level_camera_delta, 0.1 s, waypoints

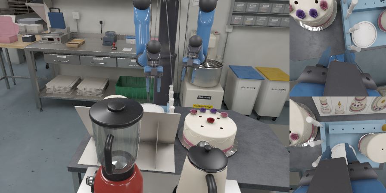R 60 486 1066, 2 94 -33, -100 0 -6, 46. L 268 477 1207, -16 93 -34, -92 -1 39, 46. Base. Camera 696, 1 44 90, 100 -3 0

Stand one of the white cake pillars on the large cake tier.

R429502521499510501500 L429502509496521502500 B500500500
